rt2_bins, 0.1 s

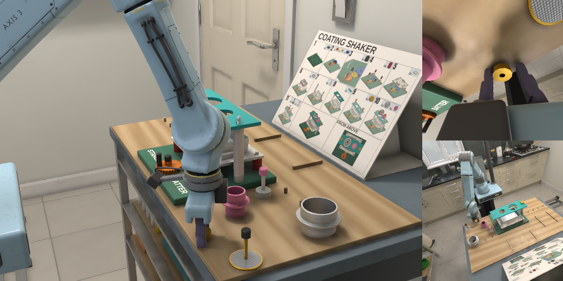R 483 -187 886, 0 0 -100, -49 -87 0, 37. Camera 201 -891 1367, 36 85 -38, 92 -40 -2

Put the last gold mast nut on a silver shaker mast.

0 128 128 128 128 128 128 248
